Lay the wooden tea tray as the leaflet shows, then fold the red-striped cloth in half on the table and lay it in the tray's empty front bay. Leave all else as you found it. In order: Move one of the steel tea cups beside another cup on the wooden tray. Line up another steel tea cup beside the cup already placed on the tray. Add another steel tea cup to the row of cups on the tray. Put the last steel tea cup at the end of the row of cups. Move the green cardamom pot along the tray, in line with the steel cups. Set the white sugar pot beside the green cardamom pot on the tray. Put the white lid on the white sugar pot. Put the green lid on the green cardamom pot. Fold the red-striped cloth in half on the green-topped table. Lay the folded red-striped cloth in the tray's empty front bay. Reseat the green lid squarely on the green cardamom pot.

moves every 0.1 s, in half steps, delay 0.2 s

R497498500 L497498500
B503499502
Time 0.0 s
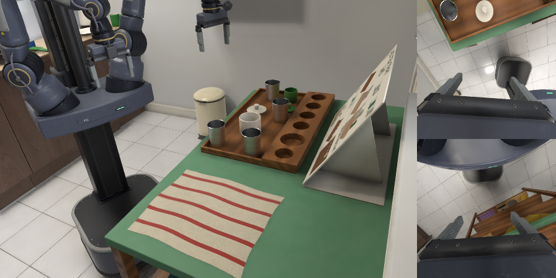C531 R412589510500600500581500559110e343494514 L497584565500600500419500441110e435497603

B511497507
B522494514
B534491521
B543489527
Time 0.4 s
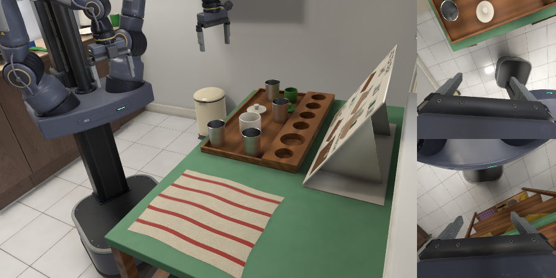C531 R414589507500600500580500560110e345494509 L499584564500600500420500440110e436497599

B550488531
B556486535
B561485539
B564485541
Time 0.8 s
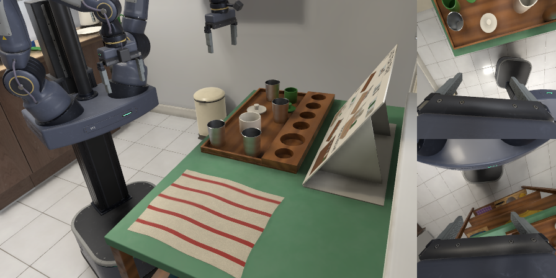C531 R428589492500600500574500567110e360494488 L507584556500600500426500433110e441497586

B565485540
R498500501 B562485538
B559485537
B552487533
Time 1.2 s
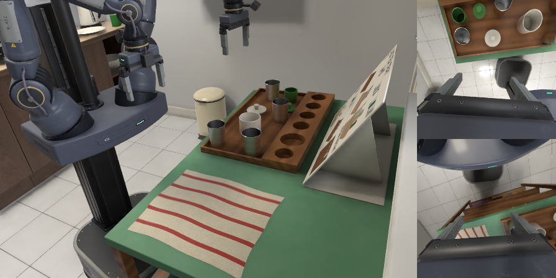C531 R449589474500600500565500576110e381494462 L520584547500600500435500424110e450497569

B546489529
B535491522
L495498504 B525493516
B513496509
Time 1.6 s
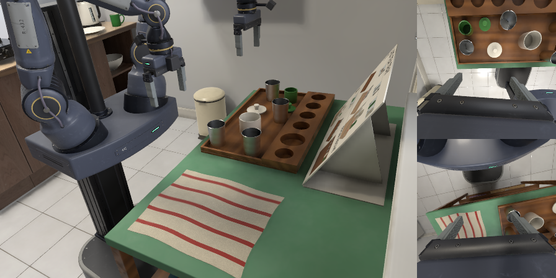C531 R465589463500600500558500581110e398494445 L529584542500600500442500419110e457497558

hold
hold
hold
hold
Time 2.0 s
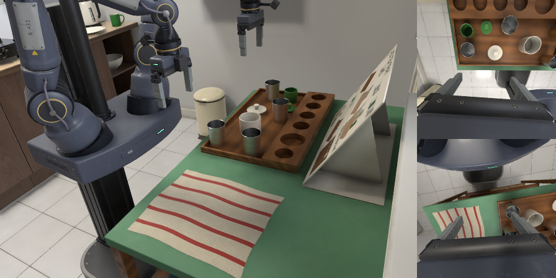C531 R467589462500600500557500582110e401494442 L530584542500600500443500418110e458497557

R497500491500492500460
R493498481500480500460
R490498474500472500460
R490498467500466500500 L494500496500500500470
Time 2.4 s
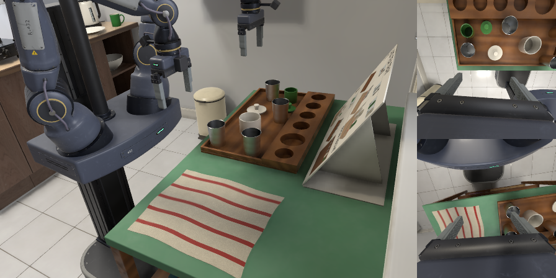C531 R467589460500600500551500586110e400494441 L530584541500600500443500418110e459497557

R491500463500464500500 L484508478500504500500
R491500463500464500460 L471520455500510500500
R489498466500464500466 L459530434500516500500
R489498466500464500500 L451538420500520500500
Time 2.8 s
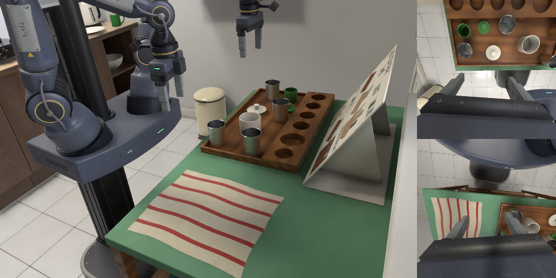C531 R465589452500600500523500597070e398494437 L526588535499600500439500421080e458497557

R489500466500466500500 L447540415499520498500
R491500463499464498500 L446542411499520498500
R491498465499464498500 L447540413500520500500
R489498466500464500500 L447542413500520500500
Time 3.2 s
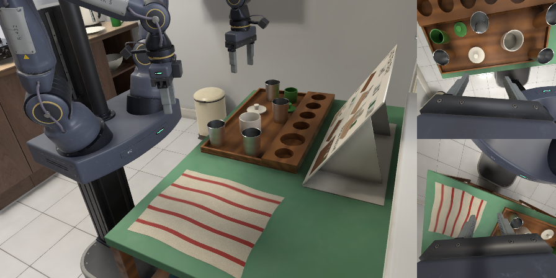C531 R464589445500600500500500600049e395494433 L517596519500600500429500430080e460497556

R489500466500464500500 L449542412498520501500
R491500465500466500500 L449542414498520501500
R491498465500466500500 L447542415500520500500
R489498466500464500500 L447540413500522500500
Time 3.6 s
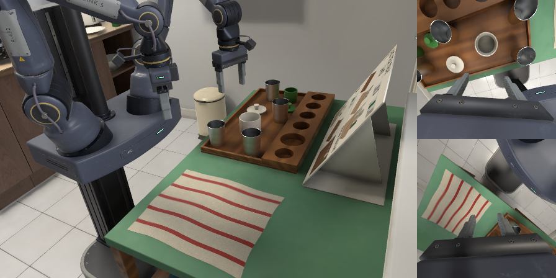C531 R462589437500600500473500596049e393495429 L506605500500600500419500441080e471499550

R489498466500464500500 L449538414498520501500
R489500466498464501500 L455536423498518501500
R492498467497464499500 L467526444498514501500
R492498467499464498500 L477516466498508501500
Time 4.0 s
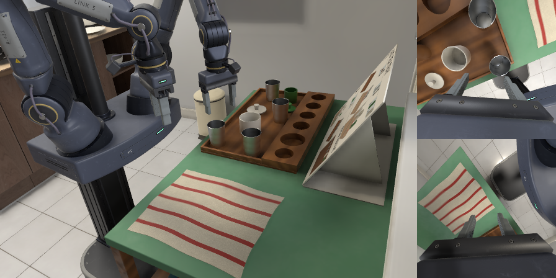C531 R460589430500600500448500586049e391495427 L495614481500600501411500454080e482502537

R489498466500464500500 L488508485
R489500466500464500500 L497502497499502498500
R492500467500464500500
R493498469500466500500 L498498501500500500500
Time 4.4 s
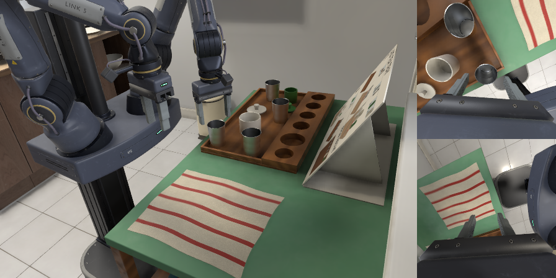C531 R459589422500600500427500568049e388496425 L493617477500600500409500458080e485504533

R495498474500472500500
R495498481500480500500
R497500491498490501500
hold
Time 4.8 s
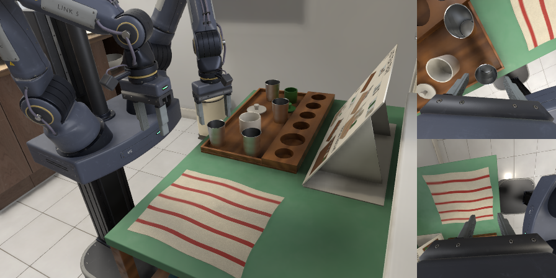C531 R458589416500600501414499551049e388496423 L493616477500600500409500458080e485504533

hold
hold
R496498501
hold
R498498501 L499498503
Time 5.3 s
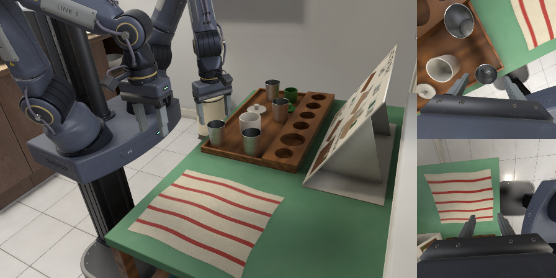C531 R458589416499600500414500550049e388496423 L493616477500600500409500458080e485504533

L497498503
hold
hold
hold
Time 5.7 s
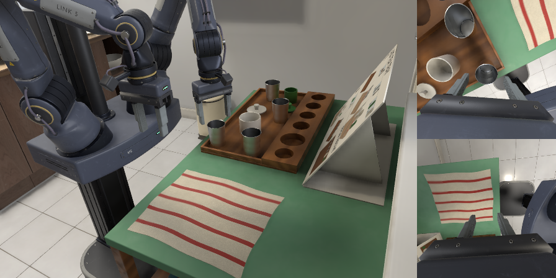C531 R457589416499600500414500550049e388496423 L492616477500600500409500458080e484503533

L500516500
L501536497
L499548498
L498550501
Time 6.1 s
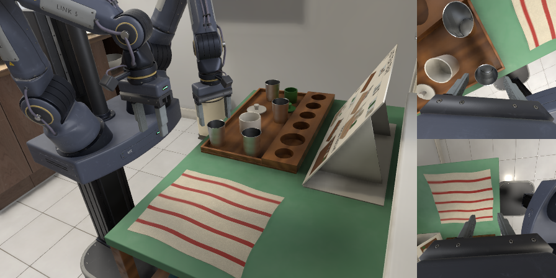C531 R457589416499600500414500550049e388496423 L493620477500600500409500458080e487505530

L498540501
L500526500
L498514501
hold
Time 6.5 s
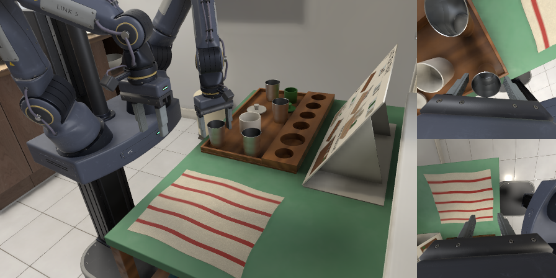C531 R457589416499600500414500550049e388496423 L493629476500600500409500458080e491508524

hold
L499498503500500500460
L499498503500500500460
L498500501500500500460
L500500500500500500460
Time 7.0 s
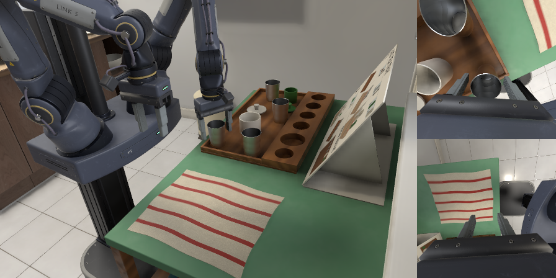C531 R457589416499600500414500550049e388496423 L493630477500600500409500458078e491508524

L500498500500500500460
L498498501500500500490
L498494501499500498490
L498474501499500498490
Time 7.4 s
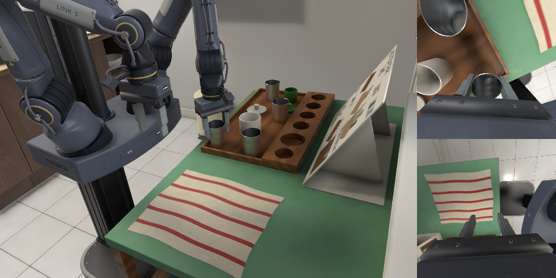C531 R457589416499600500414500550049e388496423 L493630477500600501409500458056e491509524

L501450502
L507438502
L518444504
L547448506
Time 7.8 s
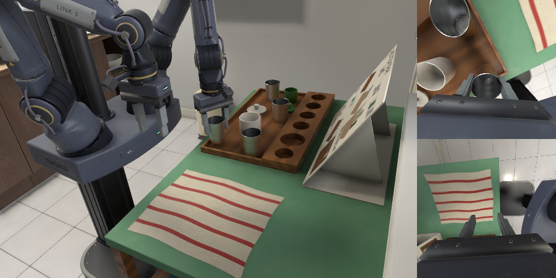C531 R457589416499600500414500550049e388496423 L493623477501600500409501458056e487505530

L576456510501504502500
L595466514e518512525
L601476514500504500500
L605484514499504498500
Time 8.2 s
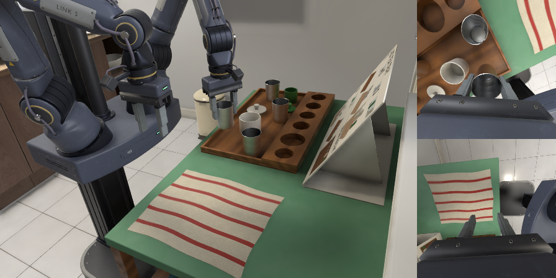C531 R457589416499600500414500550049e388496423 L505612478499600500409500459056e487505536

L605492514499504498500
L606498516
L605502514501504497500
L607508514
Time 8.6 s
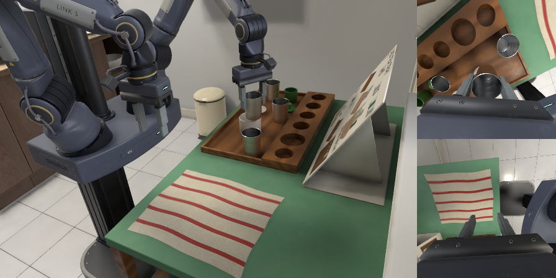C531 R458589416500600500414500550049e388496423 L528610481499600500408499462056e494510537

L601516514499504498500
L595526514
L581534511499502498500
L553536506499502498500
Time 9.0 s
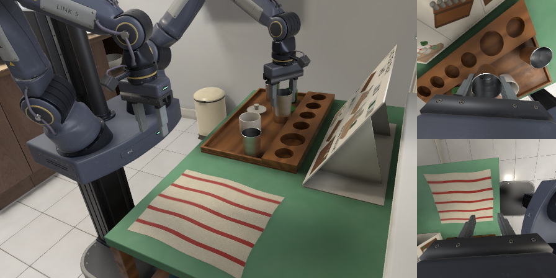C531 R458589416500600500414500550049e388496423 L552612484499600500406499465056e504520534

L525532504
L507518502
hold
hold
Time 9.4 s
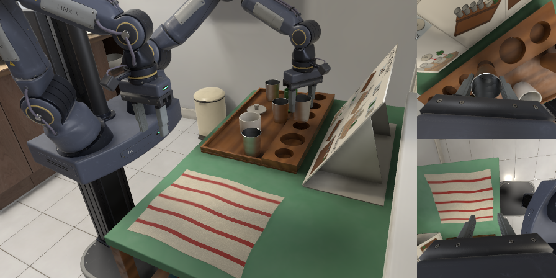C531 R458589416499600500414500550049e387496423 L562620485500600500406500465056e510526532

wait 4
L497498499
hold
hold
hold
L497514499
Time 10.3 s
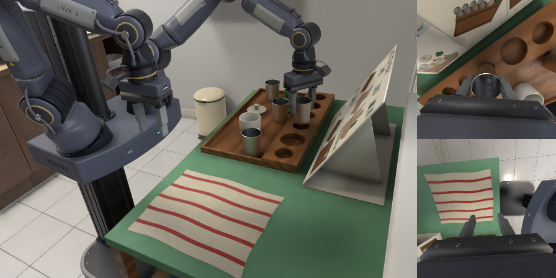C531 R458589416499600500414500550049e388496423 L562620485500600500406500466056e510526532

L497530499
L498534501502500499500
L498530501
L497524499
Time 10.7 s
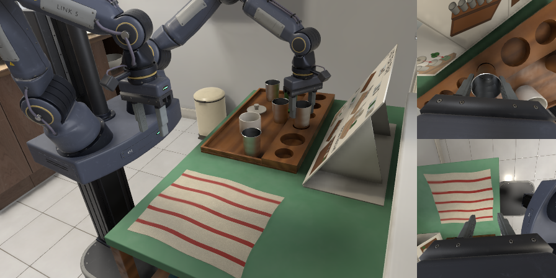C531 R458589416499600500414500550049e388496423 L562625485500600500406500466056e511528531

L498518501
hold
L498502501
hold
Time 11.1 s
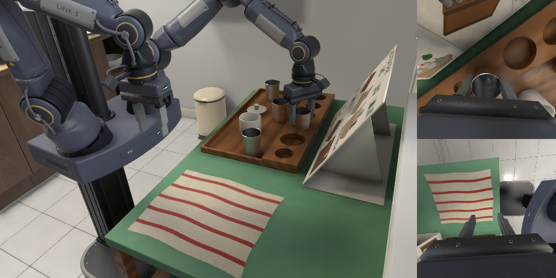C531 R458589416499600500414500550049e388496423 L562630485500600501406500466056e512530530

hold
L498498501
L498498501500500500516
hold
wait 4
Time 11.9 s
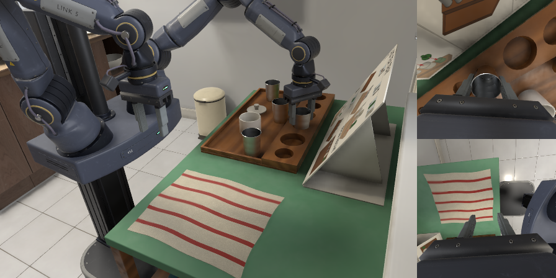C531 R458589416499600500414500550049e388496423 L562630485500600501406500466067e512530530

L498494501
L498474501
L497452499500500500508
L495442498
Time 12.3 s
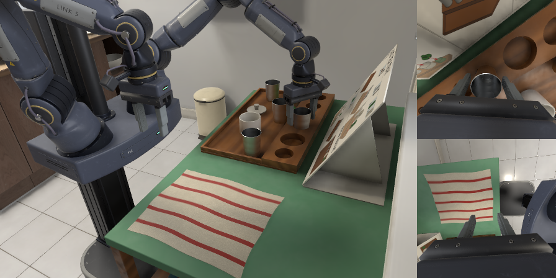C531 R458589416499600500414500550049e388496423 L562629485500600501406500466072e512529531

L492440496e485478512
L476450487500502500500
L455460476
L432468461500504500500
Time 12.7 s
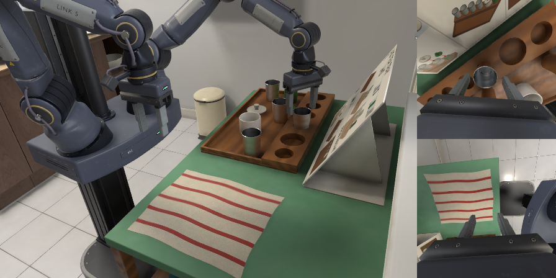C531 R458589416499600500414500550049e388496423 L561617484500600501406500466080e508524532

L420476455500506500500
L414484451498506501500
L414492451498504501500
L414498451500504500500
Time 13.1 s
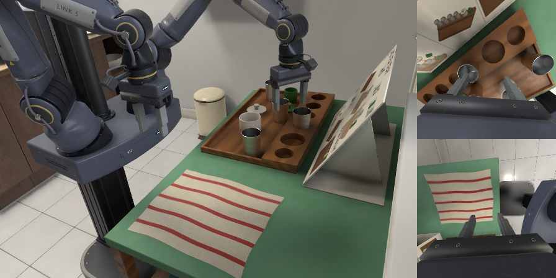C531 R457589416499600500414499550049e388496423 L546611476500600500405500469080e502517531

L411504450500506500500
L414512453
L425518459500504500500
L447520471
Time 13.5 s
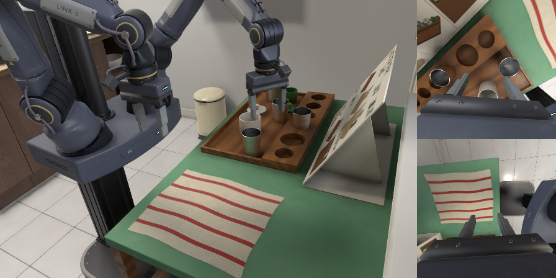C531 R457589416499600500414500550049e388496423 L527611465501600500404501472080e497513525

L471520485499502503500
L487512494
hold
hold
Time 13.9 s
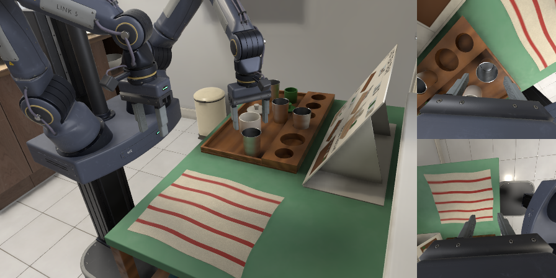C531 R457589415499600500414500550049e388496423 L518616459500600500403500474080e497514521

hold
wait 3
L501500502
hold
hold
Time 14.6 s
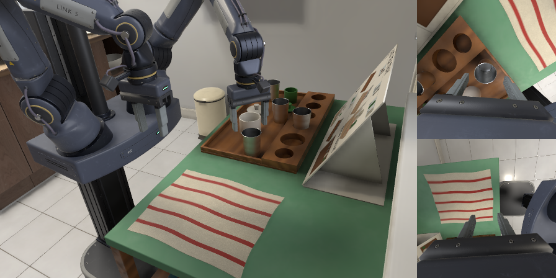C531 R457589416499600500414500550049e388496423 L518616459500600500403500474080e497514521

L499498503
hold
L498502501
L501516497
L503534497501500497500
L503548497
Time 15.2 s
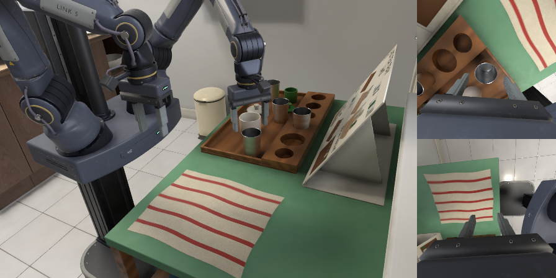C531 R457589416500600500414500550049e388496423 L518618459500600500403500474080e498514521

L499552498e522528484
L498540501e519524489
L499528503e512514491
hold
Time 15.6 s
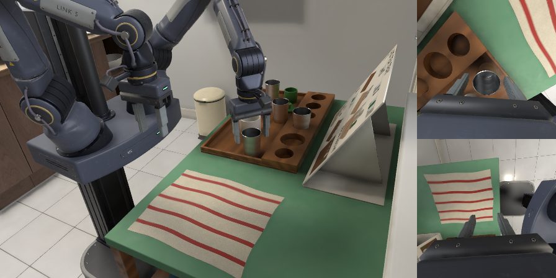C531 R458589416500600500414500550049e388496423 L519628458501600500403501474080e502519517

L498504501
L498498501
L498498501500500500460
L498498501500500500460
L498498501500500500460
hold
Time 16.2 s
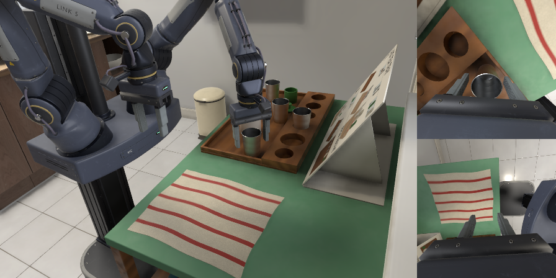C531 R457589416499600500414500550049e388496423 L519630459501600500403501474080e503520516

L498498501500500500460
L498498501500500500460
L500498500500500500490
L501500502500500500490
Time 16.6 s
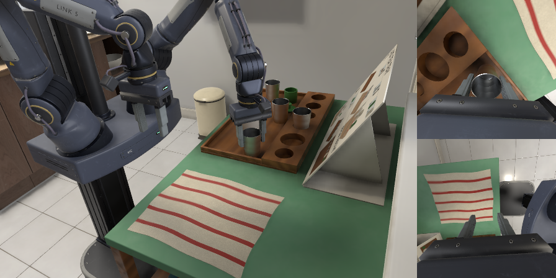C531 R457589416499600500414500550049e388496423 L519630458500600501403501474057e503520516

L499486503500500500490
L499460503
L501446504
L510446509
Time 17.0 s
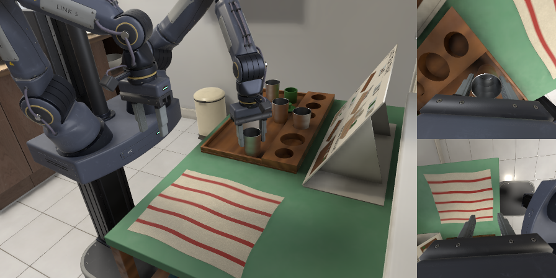C531 R458589415499600500414500550049e388496423 L519628459500600501403500474057e501518517

L528450524
L552452543
L568454558
L575458566
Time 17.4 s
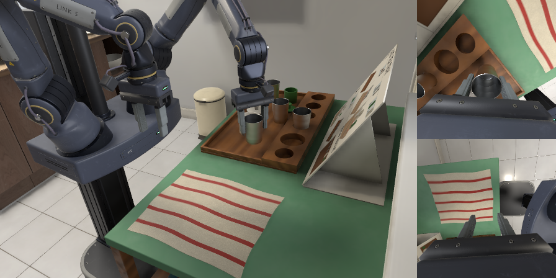C531 R457589415499600500414500550049e388496423 L525615463500600500403500474057e499515525

L578464567
L577470565
L581474568
L582478568
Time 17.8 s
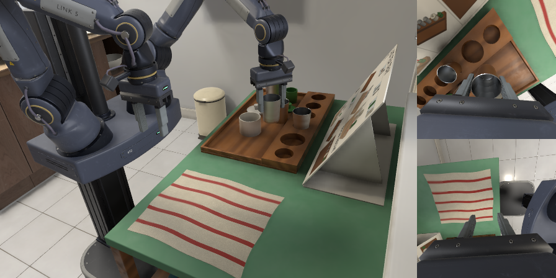C531 R457589416499600500414500550049e388496423 L540608476500600500403500474057e499514534

L582486568
L581496568
L575508566
L565522555499500498500
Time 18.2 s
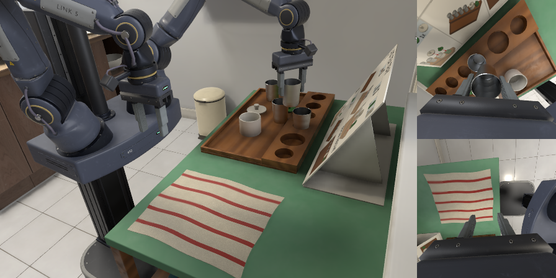C531 R458589416500600500414500550049e388496423 L560604492500600500403500474057e503518538

L547540540
L528556524e528538507
L512556510
L503544503
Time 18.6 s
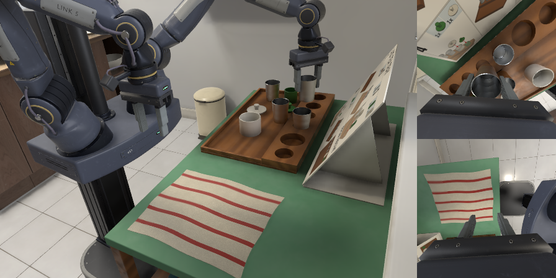C531 R458589416499600500414500550049e388496423 L571611501500600500403500474057e509526540

L498526501
hold
hold
hold
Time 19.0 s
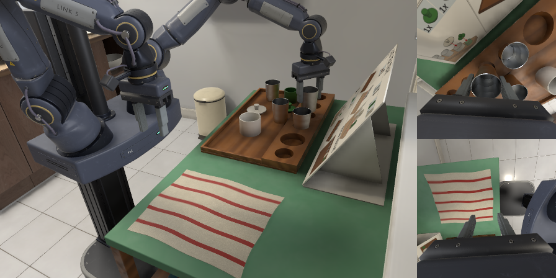C531 R458589416499600500414500550049e388496423 L572620502500600500403500474057e511529540

L497498499
hold
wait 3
L498514501
L496530501
